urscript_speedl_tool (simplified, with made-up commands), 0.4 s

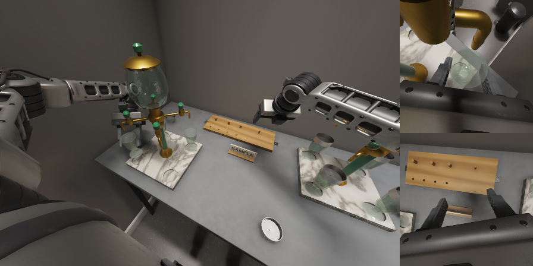R 265 326 421, 7 87 49, 99 0 -13, 78. L -276 390 359, 4 74 -68, -100 0 -7, 55. Base. Head 25 43. Camera 509, 0 68 73, 100 0 0

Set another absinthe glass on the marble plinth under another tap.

right: speedl(in_tool([0.000, 0.000, 0.000, 0.00, 0.00, 0.00]), a=5)
right: rq_move(74)
left: speedl(in_tool([0.012, -0.007, 0.023, -0.01, 0.09, 0.04]), a=5)
left: rq_move(141)
set_base([0.000, 0.000, 0.000])
set_head([0.00, 0.00])
